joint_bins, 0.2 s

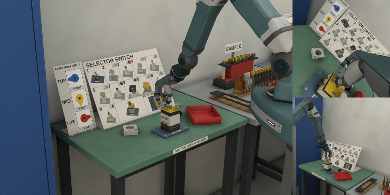R joints 57 39 118 -15 0, 359 -437 128, 0 0 -100, 54 -84 0, 15, tips 13 25 124, 17 68 125, 7 44 70. Torso joints 778. Base. Camera 698 1120 757, -16 -92 -36, -99 17 0

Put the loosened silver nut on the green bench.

128 128 128 128 128 40 128 129 128 126 128 128 128 128 130 128 128 128 128
